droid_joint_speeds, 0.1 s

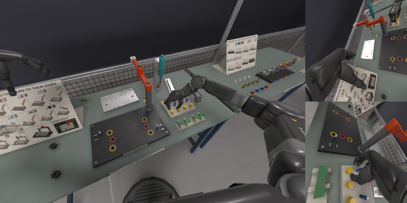R joints 62 50 -71 84 101 -59 -52, 493 -211 77, 0 0 -100, 26 97 0, 32, tips 15 23 124, 24 71 126, 6 70 125, -10 40 66, -21 39 59. L joints 83 70 -50 97 97 -86 -8, 451 362 371, 0 0 -100, -82 57 0, 96, tips 15 12 123, 21 -106 124, 4 -106 125, -13 -107 122, -28 -104 102. Torso joints 372. Base. Head -9 47. Camera 72 -12 614, 67 -11 -73, -15 -99 0

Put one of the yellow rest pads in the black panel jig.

[-0.05, -0.01, -0.01, -0.02, -0.02, 0.04, -0.02, 0.67, 0.000, 0.000, 0.000, 0.000, 0.000, 0.000, 0.000, 0.000, 0.000, 0.000, 0.000, 0.000, 0.000, 0.000, 0.000, 0.00, 0.00, 0.00, 0.00, 0.00, 0.00, 0.00, 0.00, 0.000, 0.000, 0.000, 0.000, 0.000, 0.000, 0.000, 0.000, 0.000, 0.000, 0.000, 0.000, 0.000, 0.000, 0.000, 0.000, 0.000, 0.000, 0.00, 0.00, 0.00]
